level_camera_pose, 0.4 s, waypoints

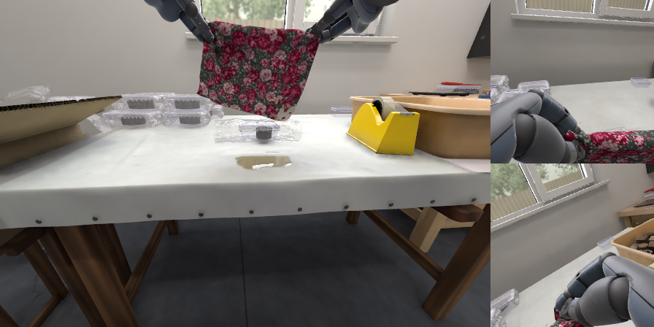R 135 -92 426, -68 46 57, 64 1 77, 0, tips 18 39 106, 26 42 107, 7 42 107. L -72 -90 416, 66 75 11, 16 1 -99, 0, tips 16 -35 105, 26 -41 107, 7 -41 107. Head -5 23. Camera 910, 0 40 92, 100 0 0
R534477357432546557564501577000t500500500i500500500m500500500 L482477354566575511516501401000t500500500i500500500m500500500 E500500

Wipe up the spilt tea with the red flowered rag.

Rt504534480i500477483m500486491 L482478354t506468481i500523483m500514491 E500501
